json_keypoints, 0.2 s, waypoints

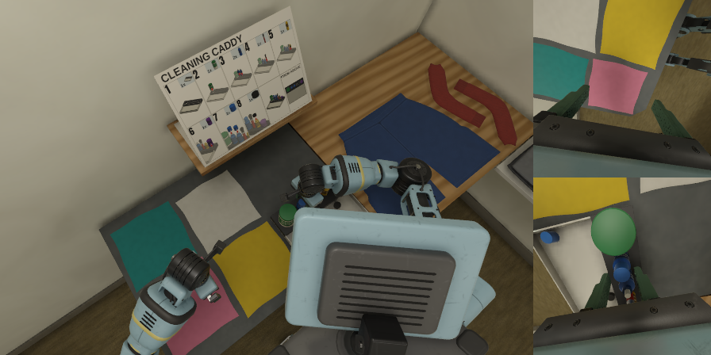R 481 -214 135, 1 0 -100, 100 0 1, 42. L 436 202 285, 0 0 -100, -100 0 0, 110. Base. Camera 259 123 1210, 32 -24 -92, -60 -80 0
{"right": {"points": [479.7, -213.5, 254.9, 450.1, -213.8, 134.5, 512.1, -213.6, 135.3]}, "left": {"points": [435.7, 201.1, 404.7, 370.8, 201.7, 284.6, 500.8, 201.5, 284.8]}, "base": [0.0, 0.0, 0.000]}

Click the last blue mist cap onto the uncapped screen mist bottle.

{"right": {"points": [460.8, -207.2, 278.4, 430.1, -207.6, 158.0, 494.1, -207.3, 158.7]}, "left": {"points": [435.5, 201.2, 404.6, 370.7, 201.8, 284.5, 500.7, 201.5, 284.7]}}
